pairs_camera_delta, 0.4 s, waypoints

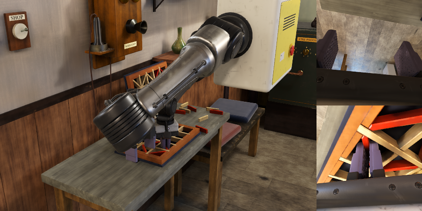R 28 162 1392, 1 94 35, -97 9 -22, 7. L -56 145 1121, 1 93 36, 52 -31 80, 94. Camera 668, -1 -94 -35

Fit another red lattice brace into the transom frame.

R: position x=+0 y=+0 z=+0 rotation rx=-0.4 ry=+0.5 rz=+0.6 grip=+15 | L: position x=+0 y=+0 z=+0 rotation rx=+0.1 ry=-0.2 rz=+0.5
